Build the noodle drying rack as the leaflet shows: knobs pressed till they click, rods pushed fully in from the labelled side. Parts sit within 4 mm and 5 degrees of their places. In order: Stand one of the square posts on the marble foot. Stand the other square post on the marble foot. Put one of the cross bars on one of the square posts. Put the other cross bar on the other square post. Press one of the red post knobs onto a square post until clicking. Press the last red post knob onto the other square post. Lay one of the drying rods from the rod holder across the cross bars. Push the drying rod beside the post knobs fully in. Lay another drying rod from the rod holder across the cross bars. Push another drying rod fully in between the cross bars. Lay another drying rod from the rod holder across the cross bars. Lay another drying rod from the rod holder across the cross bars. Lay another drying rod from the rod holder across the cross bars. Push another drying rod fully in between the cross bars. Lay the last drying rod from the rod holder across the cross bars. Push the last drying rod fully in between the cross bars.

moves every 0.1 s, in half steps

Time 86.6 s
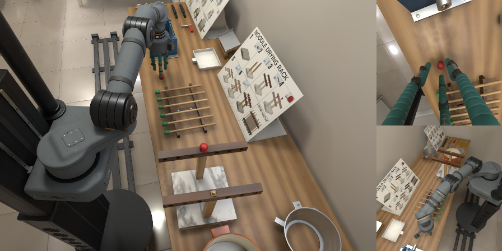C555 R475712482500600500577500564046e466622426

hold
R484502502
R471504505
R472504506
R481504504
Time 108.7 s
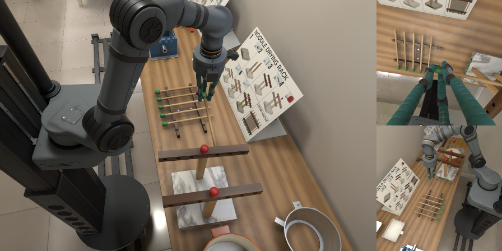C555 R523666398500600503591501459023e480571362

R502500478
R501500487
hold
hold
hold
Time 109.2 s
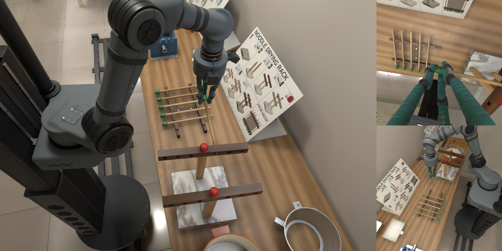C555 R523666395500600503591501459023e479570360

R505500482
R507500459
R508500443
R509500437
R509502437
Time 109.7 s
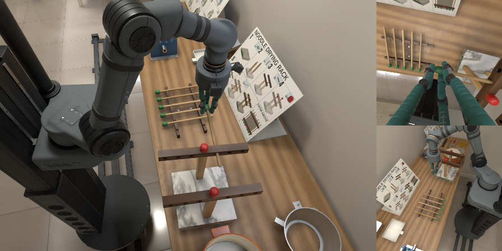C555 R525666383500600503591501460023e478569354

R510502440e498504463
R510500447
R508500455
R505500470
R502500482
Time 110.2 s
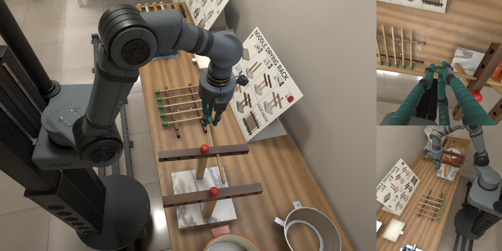C555 R526667371500600503591501460023e477570346

R501500491
R500500496
hold
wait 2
R501498498
R503498495
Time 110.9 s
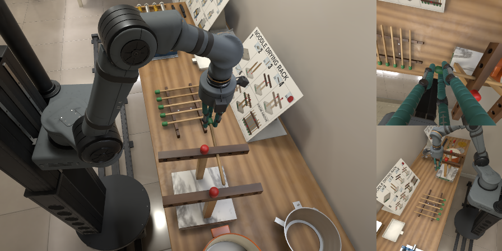C555 R526667370500600503591501459023e477570345

R505498492
R506498490497500501500
R505498489
R505498489
R503498488
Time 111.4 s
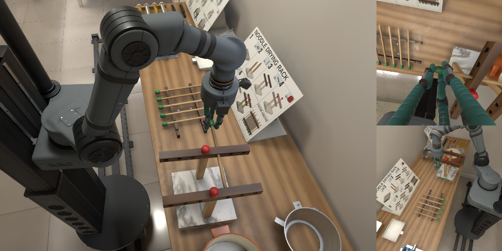C555 R528666368499600502591502459023e478570345

R502498489
R502500489498500499500
R502500489
R500500488
R500500488
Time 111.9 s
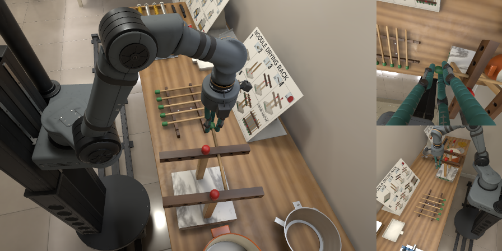C555 R528666365500600502591501459023e478570343

R503500488
R501500498500500500500
hold
hold
hold
hold
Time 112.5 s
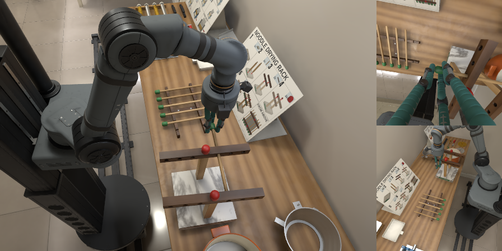C555 R528666365500600502591501459023e478570343

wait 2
R499498502498500499500
R498498506
R499500509
R498500511
R498500511
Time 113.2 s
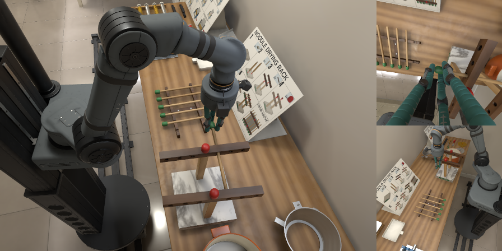C555 R528666366500600502591501459023e477570344

R498498511
R498498511
R498498511
R499498509
R499498509
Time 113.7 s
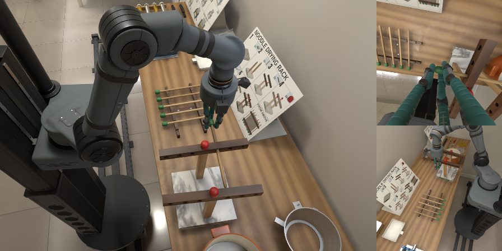C555 R527666368500600502591501459023e478570345

R499498509
hold
hold
hold
R500498504
R501500503497500501500
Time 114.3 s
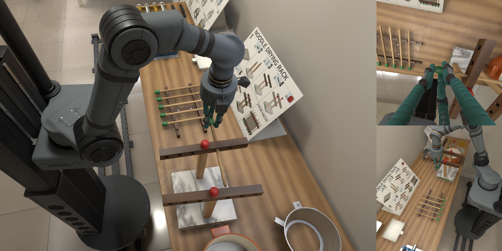C555 R527666369500600501591501459023e478570346

R499500502496500500500
R500500500
R500500500496500500500
R501502498
R502502497496502500500
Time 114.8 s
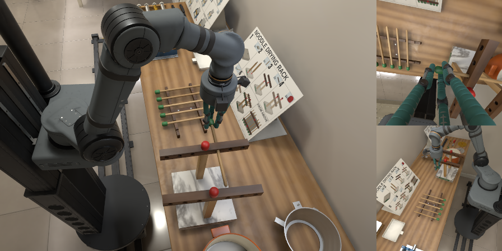C555 R528667369500600498591499459023e478570347

R500502496
R499502497497500498500
R499502497497500498500
hold
hold
hold
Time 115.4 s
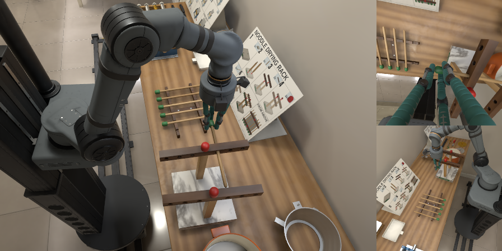C555 R528667368501600496591498458023e478570347

hold
R498500499497500501500
R498500496
R500500493497500501500
R500500488
R502500489
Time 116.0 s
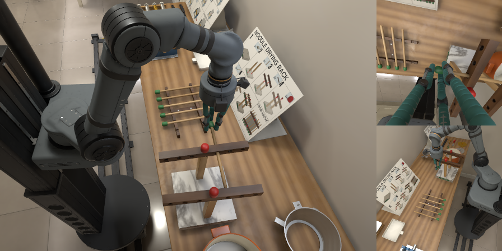C555 R527668367500600495591497458023e478570347

R502498489
R502498489
R503498488
R501500487
R500500488
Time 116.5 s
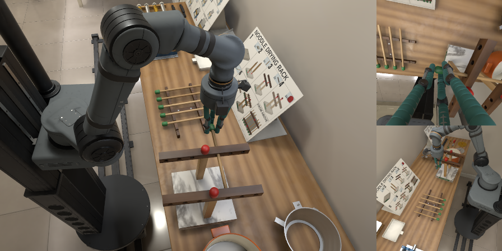C555 R528667364500600495591498458023e478570346

R502500489
R502500489
R501500491
R502498494
R500498496
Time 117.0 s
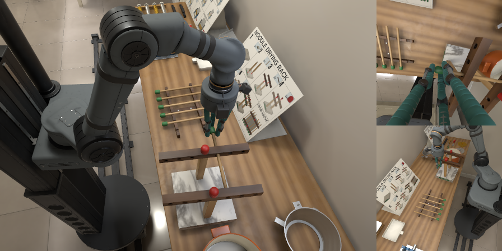C555 R528668362500600495591497458023e478570345

hold
hold
hold
R497500501498498499500
R494498498500496500500
R492498497500494500500
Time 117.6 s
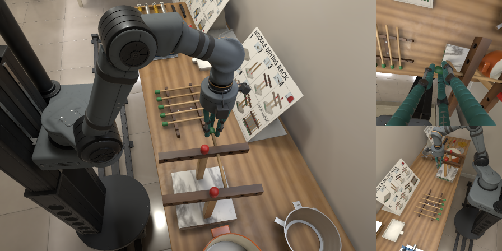C555 R527667361501600495591497459023e477569344

R492498497500496500519
hold
hold
hold
hold
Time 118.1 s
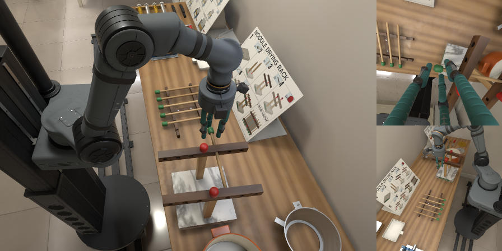C555 R526667361501600495592497461041e476569344

hold
R500500504
R495500523504496500500
R490500541506494502489
R482498543506494502500
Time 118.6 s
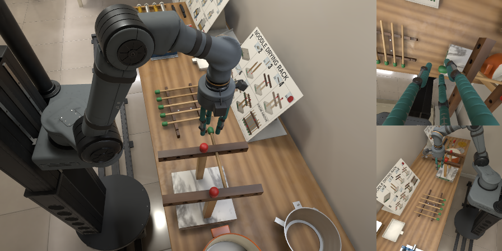C555 R525667365500600497593499463042e476569345

R474498533504494500500
R474498514
R478496500
R489498495
R497500498
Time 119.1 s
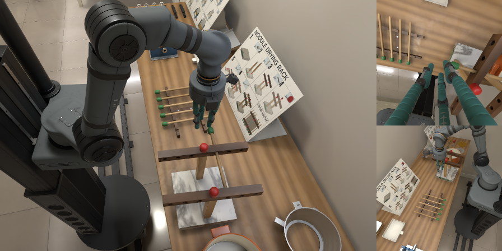C555 R520666369501600499594499465031e472567345

hold
hold
R499500497
R502502494
R502502489
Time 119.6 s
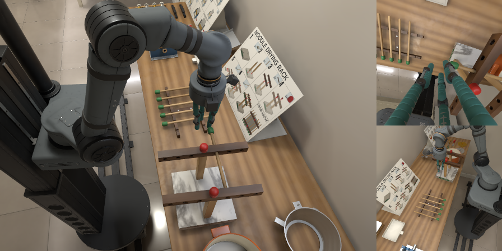C555 R520667369500600499594499465031e472567345

R502502489
R502502489
R502500489
R502500489
R502500489
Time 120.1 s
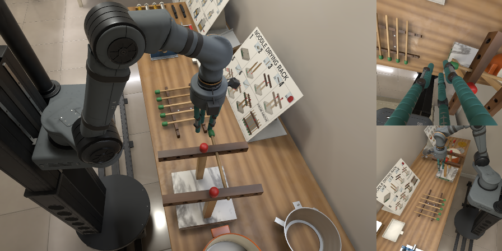C555 R521667366500600499594499465031e472567343

R502500489
R502500489
R502500489
R501500491
R501500491
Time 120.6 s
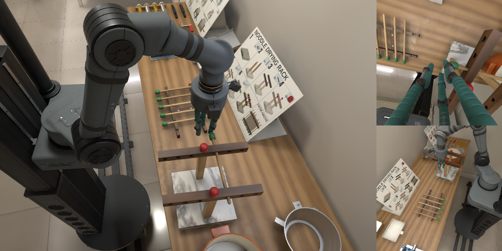C555 R521667363500600499594500465031e472567342

R502500489
R502500489
R502500489
R502500489
R502500489
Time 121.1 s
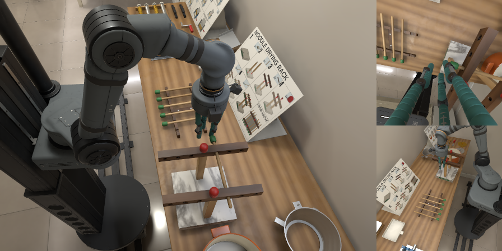C555 R521667360500600499594499465031e472567341

R502500489
R502500489
R502500489
R502500489
R501500491
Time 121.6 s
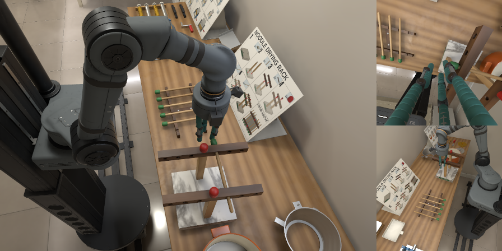C555 R522667357500600499594500465031e472567339

R501500491
R502500494
hold
hold
hold
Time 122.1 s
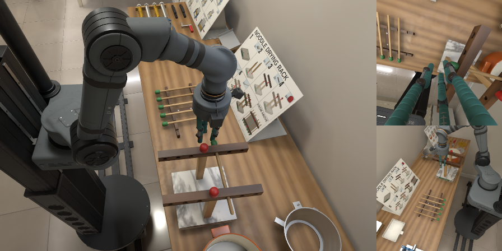C555 R522667356500600499594499465031e472567339

R494502525500498500500
R488504552500494500507
R478508564500482500500
R470514562500470500500
R467518555500464500500
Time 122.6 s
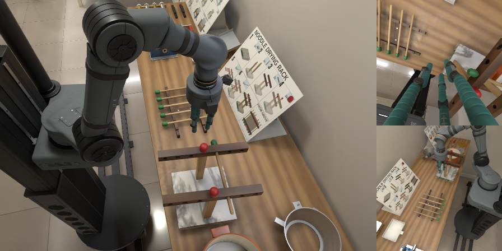C555 R517669370501600499598499481038e472567344

R468518550502462501500
R469520549502462501500
R468520546500462500500
R467520543500464500500
R469520542502464501500
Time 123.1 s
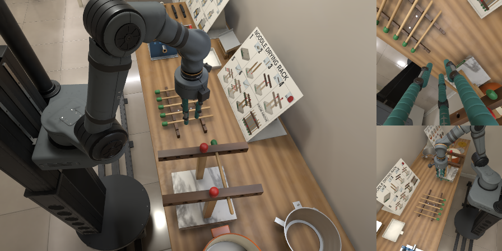C555 R508675383501600499599499517038e471567351

R468522539502462501500
R468524534500462500500
R469524533499464502500
R469526530501464503500
R470528528502462501500e496510517
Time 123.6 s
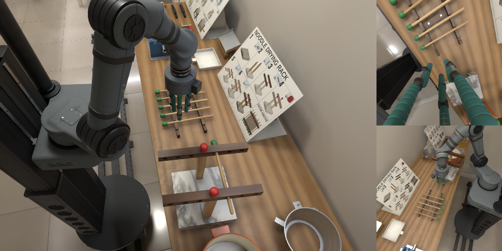C555 R500682392500600499586501551038e471569359

R471528527502462501500
R470528524502464501500
R472532525502464501500
R473538523500462500500
R473540520500462500500
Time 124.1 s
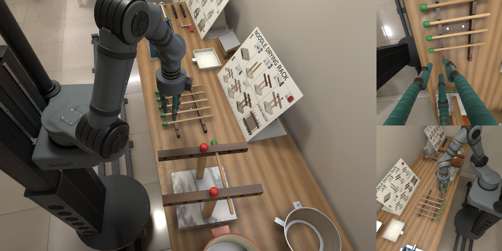C555 R492691399500600499563501578038e471572366

R474540519502464501500
R475542517502464501500
R478542516502464501500
R479542518502468501500
R484548514500476500500
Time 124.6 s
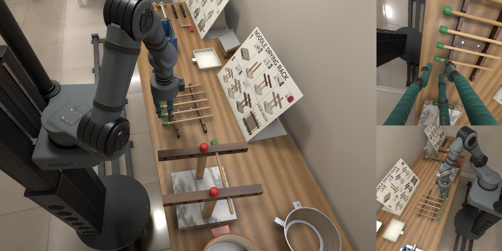C555 R486703404500600499535501594038e472578377

R488552507500484500500
R495542504
R500528500
hold
R500502500
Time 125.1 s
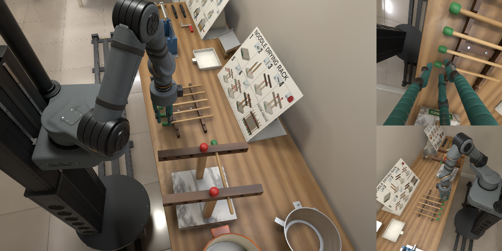C555 R485711405500600499530501595038e474584383

hold
hold
hold
R498512496500496500500
R494524494
R496530495
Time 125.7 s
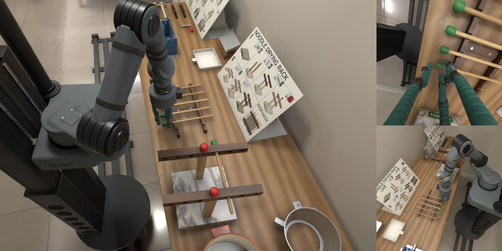C555 R484715404500600499528501596038e475585384

R498530499
R500524500
R500516500
R500508500
hold
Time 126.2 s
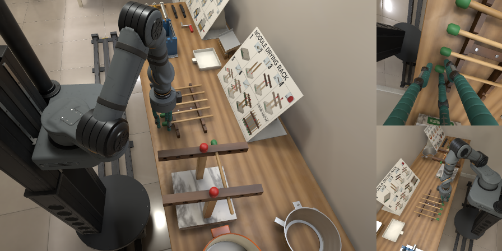C555 R484720404500600499528501596038e476590387

hold
R500500500500498500462
hold
hold
hold
hold
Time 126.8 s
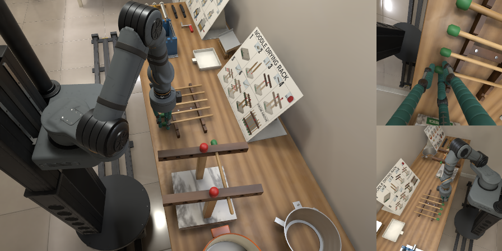C555 R484720404500600499527501596025e476590388

hold
hold
hold
R502474497500502500500
R504448498500504500500
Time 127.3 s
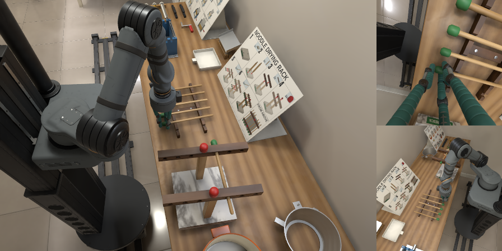C555 R484718404500600499528501596023e475588386

R511432505500514500500
R518430509500524500500
R526436515500532500500
R529446514500534500500
R532450513498536499500
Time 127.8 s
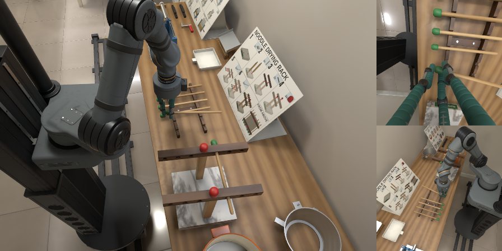C555 R489702406500600500546500589023e474577377

R534452514498536499500
R532456516500536500500
R532460516500536500500
R535462515500536500500
R536466518500536500500
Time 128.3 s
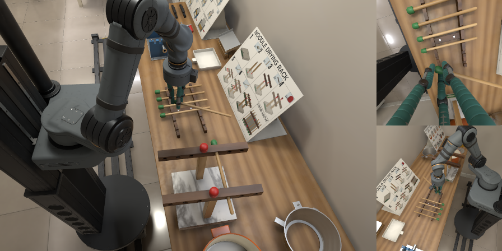C555 R498689410500600500573500568023e475574373

R537470517500536500500
R537472517498534499500
R537472517498536499500
R536474518500536500500
R537474517501536498500
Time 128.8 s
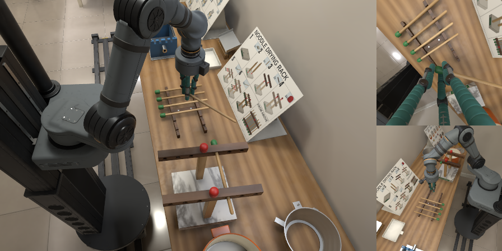C555 R509680414499600500593501536023e479574375

R538474515501534498500
R538474510500534500500
R536476507500536500500
R536476499498536499500
R534476491498534499500
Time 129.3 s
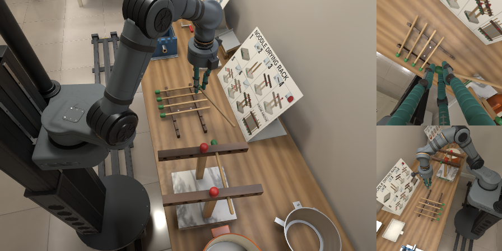C555 R518674417499600500600501506023e483575376

R534478484501534498500
R535480479501536498500
R533480478500534500500
R530482479500530500500
R525486476500524500500
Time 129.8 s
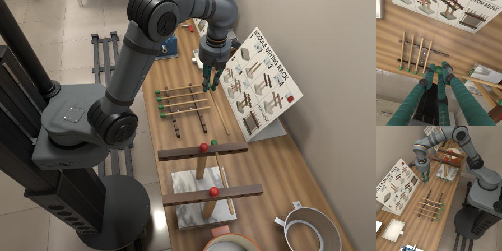C555 R527668412500600501596501473023e486575373

R519490470498518499500
R512494470498510499500e503504481
R506498475
R503500485
hold
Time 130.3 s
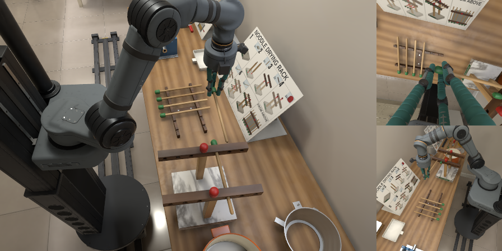C555 R531666404500600501593500463023e487575369

hold
R502506497
R505510489500502500500
R505508482
R503504476
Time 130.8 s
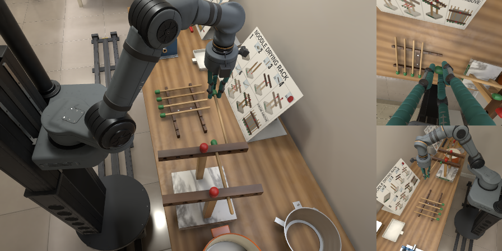C555 R532667402500600500592500462023e487575368

R503500473
R505498474
R504500479
R502500482
R502500489
